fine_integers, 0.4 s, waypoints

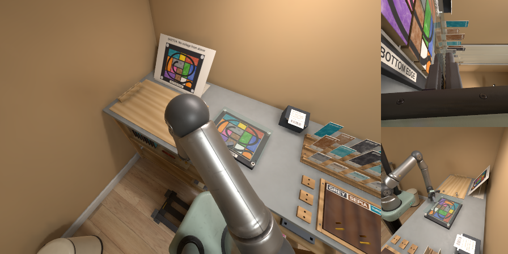R 374 192 72, 70 -71 -7, 9 -1 100, 3. Base. Camera -6 188 690, 49 30 -82, 53 -85 0
37367,19237,7189,15227,6776,5497,273,0,0,0

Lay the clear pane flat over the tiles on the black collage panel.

37281,19275,6171,15166,6645,5550,41,-2,-2,0
